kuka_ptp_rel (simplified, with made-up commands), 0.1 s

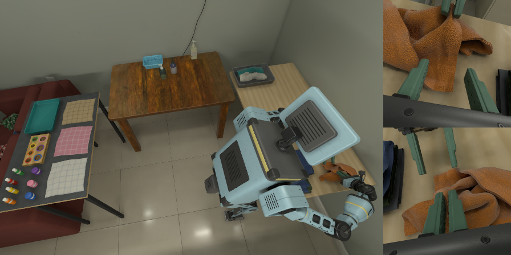R joints 87 31 -61 71 -70 66 -67, 606 -89 884, 1 81 -59, 100 -1 1, 7. L joints 89 22 -68 70 -75 58 -60, 595 2 856, 0 -78 -62, -100 0 0, 52. Torso joints 406. Base. Camera -399 -425 2207, 5 55 -83, 99 -15 -4

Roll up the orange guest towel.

R: GRIP(4.4)
L: PTP_REL {A1 -0.25, A2 -0.55, A3 -0.15, A4 -0.49, A5 -0.21, A6 -0.36, A7 -0.19}
